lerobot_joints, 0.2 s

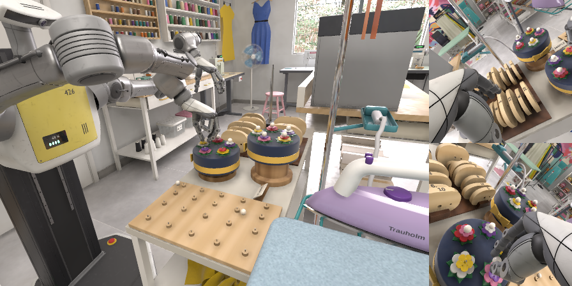R joints 109 13 -83 87 -110 74 -94, 504 232 155, 0 -1 -100, 95 30 -1, 6, tips 17 39 135, 26 61 136, 6 62 136, -11 47 60. L joints -10 78 50 114 -94 96 -168, 402 502 270, 0 0 -100, -100 0 0, 104, tips 9 10 133, 25 -112 135, 6 -113 135, -11 -113 131. Torso joints 581. Base. Camera 831 -468 452, -36 85 -38, 93 37 -5
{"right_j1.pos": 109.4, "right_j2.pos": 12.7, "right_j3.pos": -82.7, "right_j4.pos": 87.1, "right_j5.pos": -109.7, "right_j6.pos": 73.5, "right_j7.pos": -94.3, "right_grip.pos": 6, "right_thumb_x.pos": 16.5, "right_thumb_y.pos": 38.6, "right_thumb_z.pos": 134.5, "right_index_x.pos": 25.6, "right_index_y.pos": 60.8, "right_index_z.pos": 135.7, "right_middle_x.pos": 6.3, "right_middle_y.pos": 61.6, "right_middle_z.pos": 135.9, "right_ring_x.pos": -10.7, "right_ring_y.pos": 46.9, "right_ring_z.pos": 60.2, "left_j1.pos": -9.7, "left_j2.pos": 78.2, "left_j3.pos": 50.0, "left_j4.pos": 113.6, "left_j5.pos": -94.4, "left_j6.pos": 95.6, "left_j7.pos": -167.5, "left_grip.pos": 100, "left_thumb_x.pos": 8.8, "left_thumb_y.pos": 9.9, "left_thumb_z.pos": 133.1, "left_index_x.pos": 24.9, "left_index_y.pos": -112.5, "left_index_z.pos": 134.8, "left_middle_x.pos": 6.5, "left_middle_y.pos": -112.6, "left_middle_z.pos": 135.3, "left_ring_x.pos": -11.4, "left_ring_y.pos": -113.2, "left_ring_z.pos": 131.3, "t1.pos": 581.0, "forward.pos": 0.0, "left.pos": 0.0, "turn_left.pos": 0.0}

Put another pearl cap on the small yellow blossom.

{"right_j1.pos": 110.9, "right_j2.pos": 8.5, "right_j3.pos": -81.9, "right_j4.pos": 85.2, "right_j5.pos": -109.3, "right_j6.pos": 74.7, "right_j7.pos": -92.5, "right_grip.pos": 0, "right_thumb_x.pos": 16.5, "right_thumb_y.pos": 51.6, "right_thumb_z.pos": 130.5, "right_index_x.pos": 24.0, "right_index_y.pos": 53.8, "right_index_z.pos": 133.1, "right_middle_x.pos": 6.6, "right_middle_y.pos": 54.2, "right_middle_z.pos": 132.8, "right_ring_x.pos": -10.6, "right_ring_y.pos": 46.3, "right_ring_z.pos": 60.3, "left_j1.pos": -9.7, "left_j2.pos": 78.3, "left_j3.pos": 49.9, "left_j4.pos": 113.7, "left_j5.pos": -94.4, "left_j6.pos": 95.6, "left_j7.pos": -167.4, "left_grip.pos": 100, "left_thumb_x.pos": 8.8, "left_thumb_y.pos": 9.9, "left_thumb_z.pos": 133.1, "left_index_x.pos": 24.9, "left_index_y.pos": -112.5, "left_index_z.pos": 134.8, "left_middle_x.pos": 6.5, "left_middle_y.pos": -112.6, "left_middle_z.pos": 135.3, "left_ring_x.pos": -11.4, "left_ring_y.pos": -113.2, "left_ring_z.pos": 131.3, "t1.pos": 581.0, "forward.pos": -0.1, "left.pos": 0.0, "turn_left.pos": 0.0}
